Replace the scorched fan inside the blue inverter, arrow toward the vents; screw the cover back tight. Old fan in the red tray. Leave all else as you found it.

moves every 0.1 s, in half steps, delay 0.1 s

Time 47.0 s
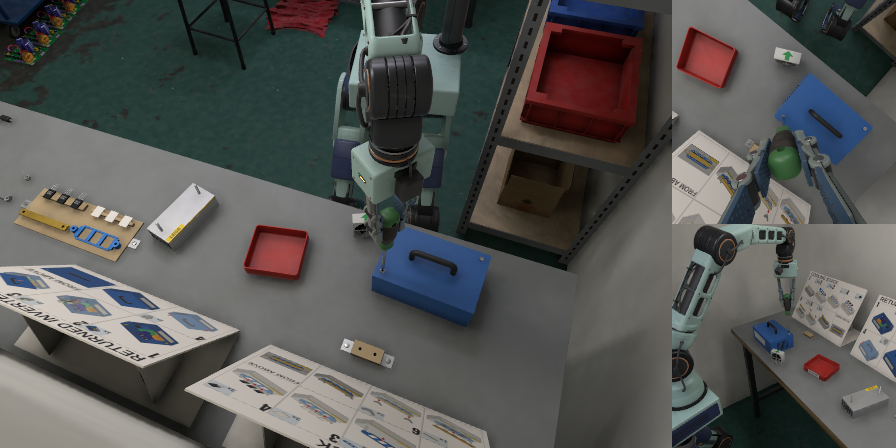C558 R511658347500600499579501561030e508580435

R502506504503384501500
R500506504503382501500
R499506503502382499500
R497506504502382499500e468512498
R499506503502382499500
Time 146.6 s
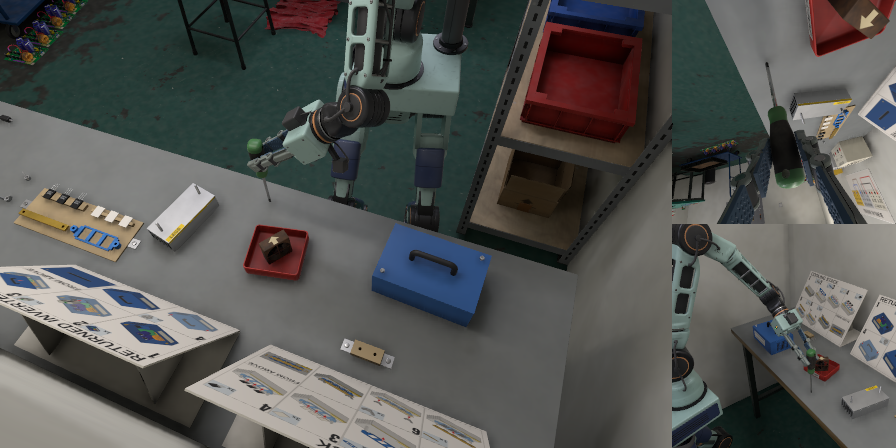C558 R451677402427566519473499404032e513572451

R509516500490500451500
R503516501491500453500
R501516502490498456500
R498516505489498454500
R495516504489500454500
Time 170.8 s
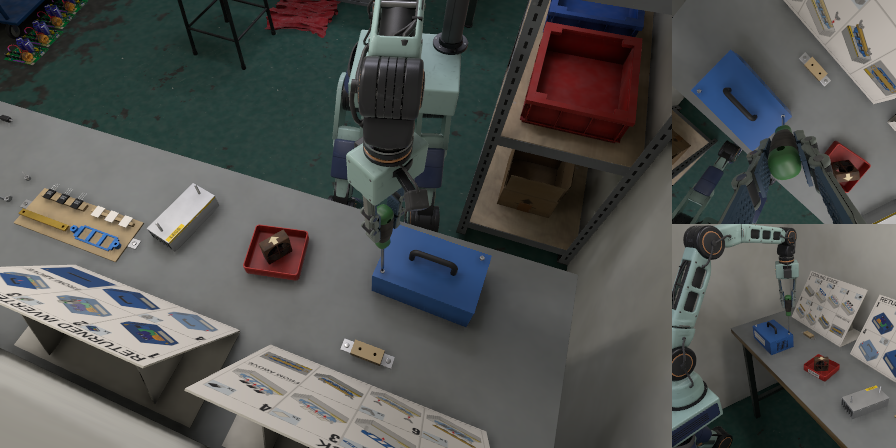C558 R509658348500600500423500437030e521579435

R499498498499496498500
R499490498500484500500
R499488498500446500500
R499494498498406501500
R500500496500388500500
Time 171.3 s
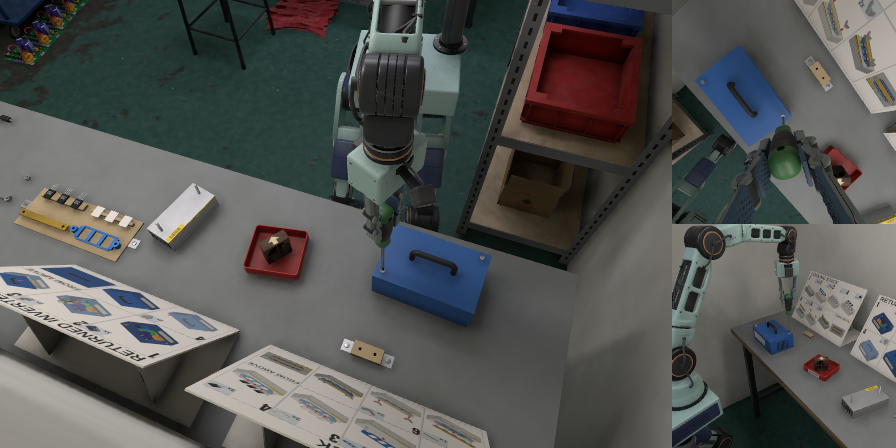C558 R509657348500600500436500423030e520579435

R502500495500388500500
R500500496500388500500
R501498497498384501500
R504500498498384501500
R504500498500386500500
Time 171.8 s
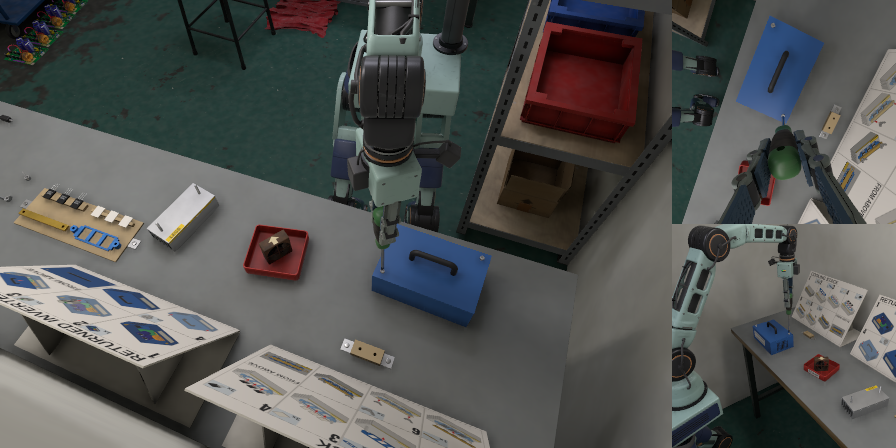C558 R509657347500600500538500408030e516580434

R504500498500386500500
R504500498500386500500e478506500
R504500500500386500500
R503500501500386500500
R504500503500388500500
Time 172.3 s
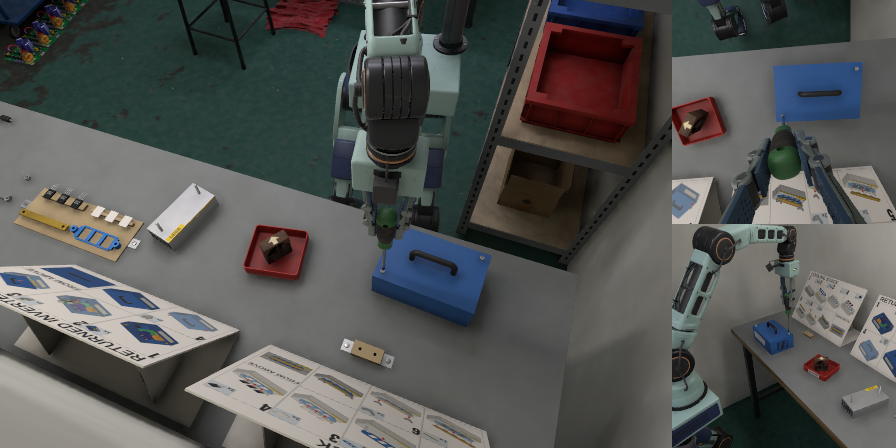C558 R510657346500600500600500492030e511581434

R504500503498386501500
R504500503498386501500
R502500504500384500500
R500500504501386502500
R499500503498384501500
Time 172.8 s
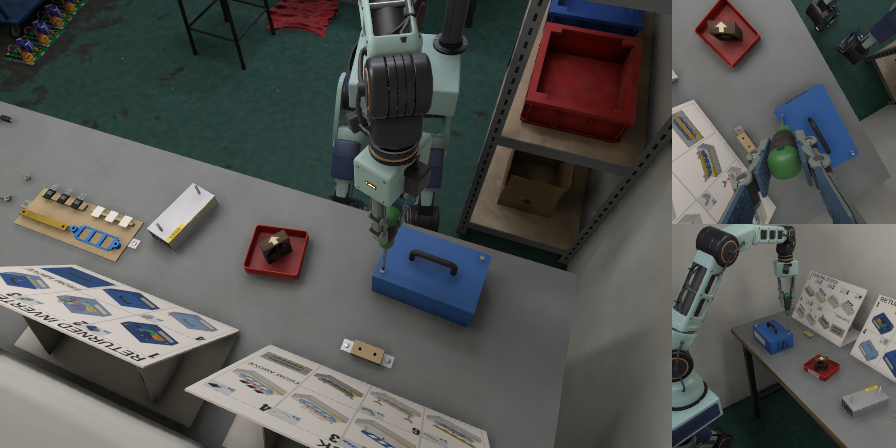C558 R511657347500600500554500584030e506581435

R499500503498384501500e472506502
R499500503500386500500
R499500503500386500500
R499500503500394500500
R499508503500432500500
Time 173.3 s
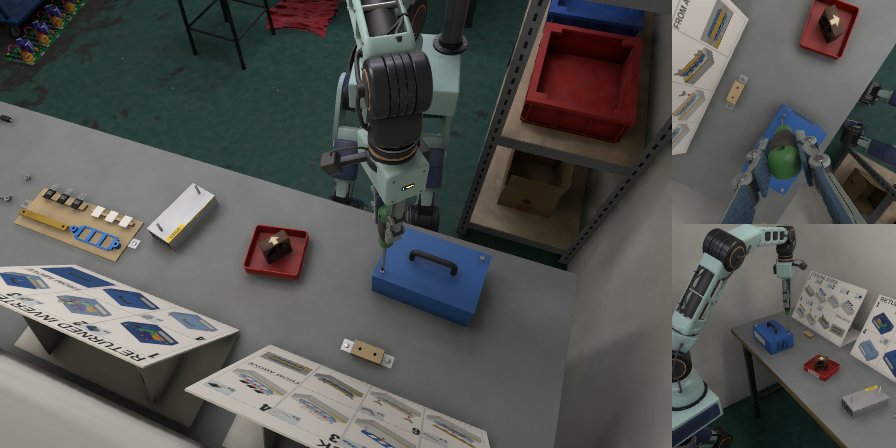C558 R511657348500600500451500587030e500583435

R498514501500484500500
R500510500500546500500
R503508496500594500500
R503508496500614500500
R502508495500618500500
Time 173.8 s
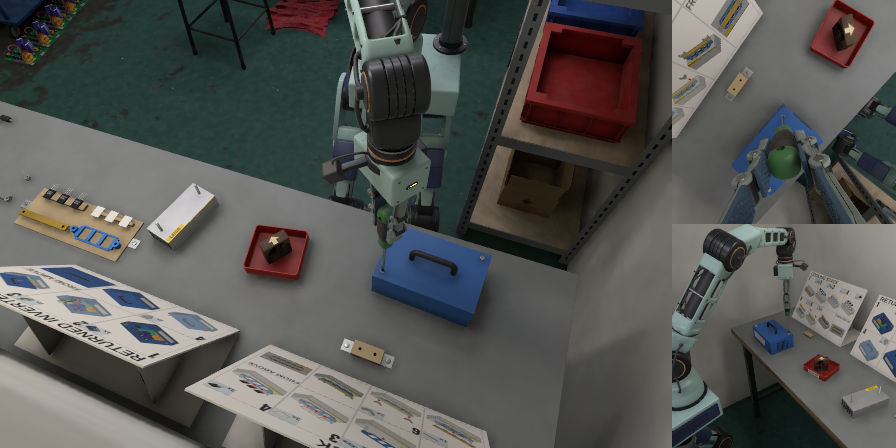C558 R511658348500600500456500590030e500583435

R500506496502618499500
R500506496502618499500
R500506496500616500500
R498506496500618500500
R498506496502618499500
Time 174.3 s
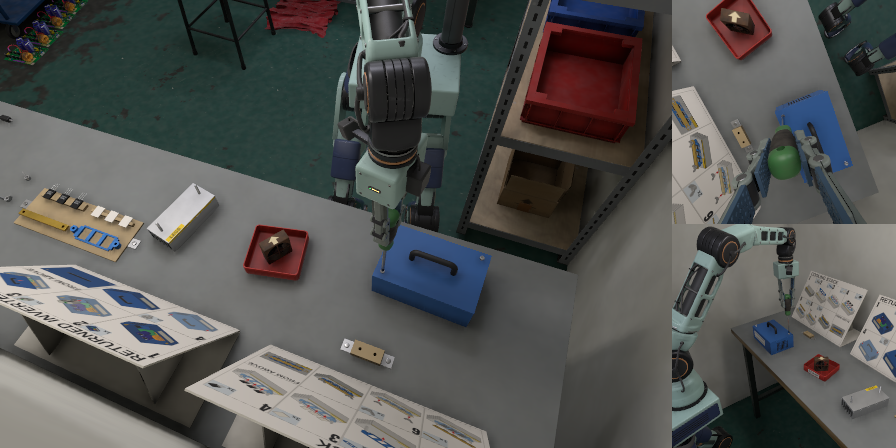C558 R511658347500600500560500580030e507581435

R498506496502618499500e514500496
R499506498502616499500
R497506499502618499500
R497506499502618499500
R498506501502616499500
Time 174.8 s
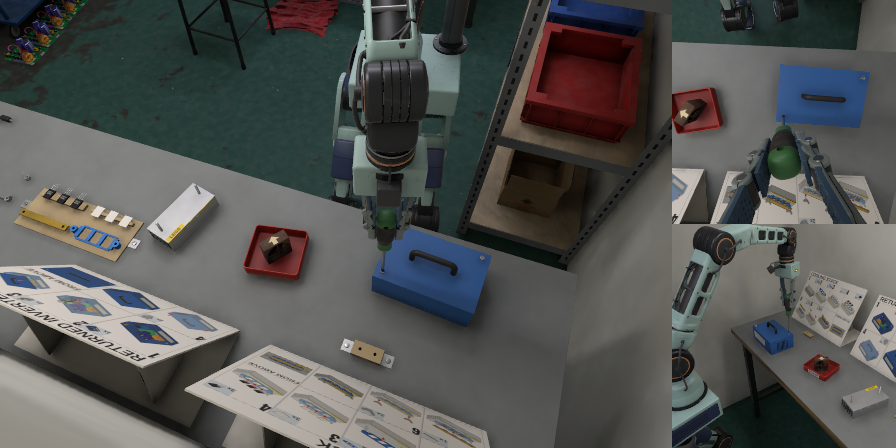C558 R510658346500600500598500482030e511581434

R496506502502616499500
R498506501502618499500
R499506503502620499500
R499506503500618500500
R500506504500618500500
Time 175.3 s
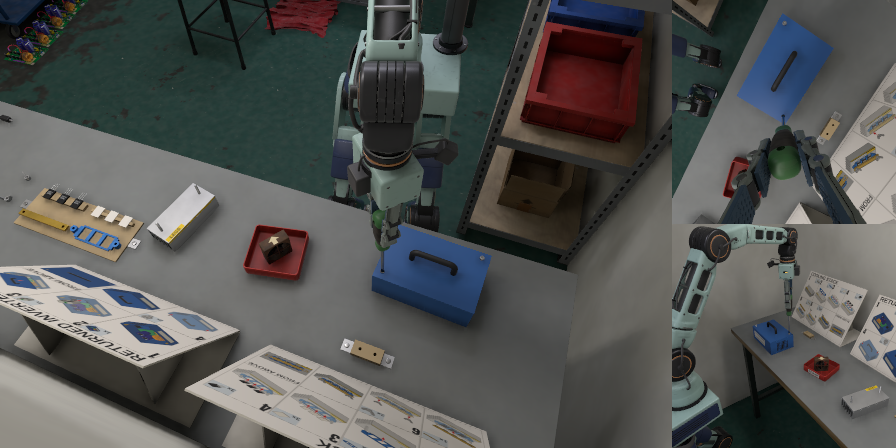C558 R509658347500600500529500404030e516580434

R501506502500618500500
R501506502500618500500
R501506502500610500500
R501506502500568500500
R500506500500524500500
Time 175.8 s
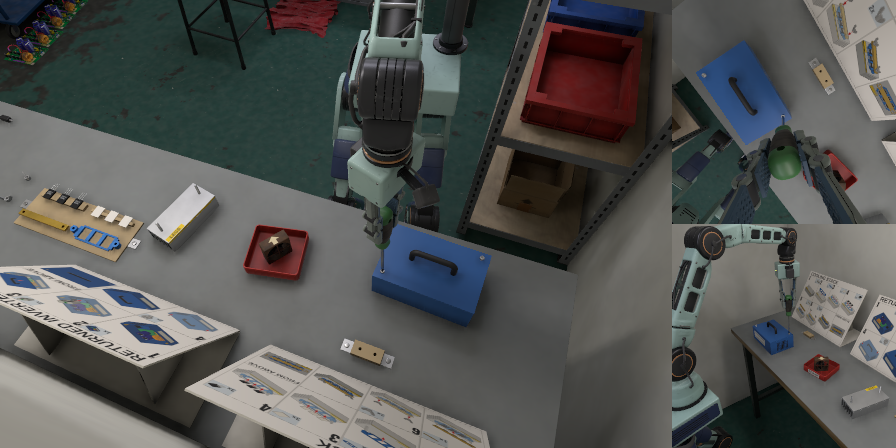C558 R509658348500600500429500429030e521580434

hold
R499506498500502500500
R501506497500500500500
R502498499500496500500
R502490499498482501500
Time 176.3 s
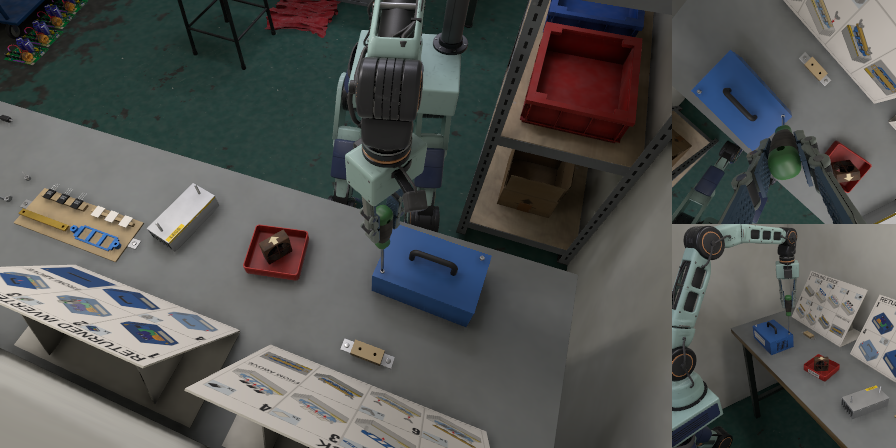C558 R509658348500600501423500437030e522580434

R501488497498444501500
R498492496500406500500e478500500
R498500496500390500500
R500500496500388500500
R503500496500386500500
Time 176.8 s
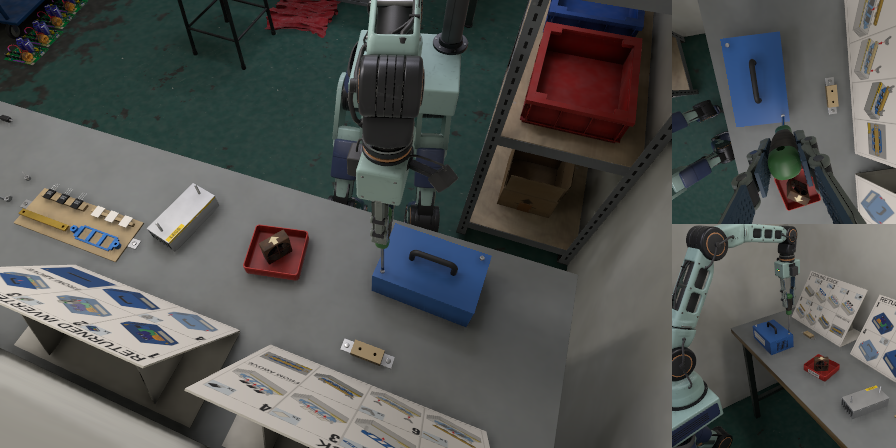C558 R509657347500600500485500401030e518579434

R501500497498386501500
R501500497498386501500
R504498498500388500500
R505500497500384500500
R504500498500386500500
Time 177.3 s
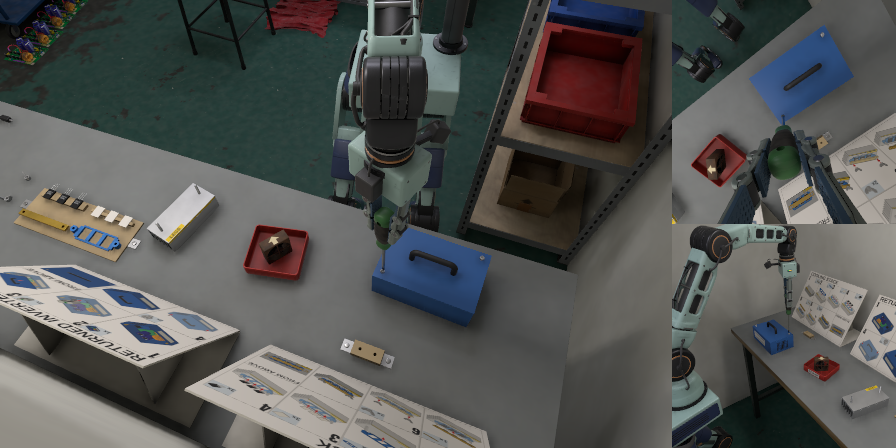C558 R510657346500600500580500440030e514580434

R503500501500386500500
R503500501500384500500
R504500503498386501500
R504500503498388501500e478504504
R502500504500386500500
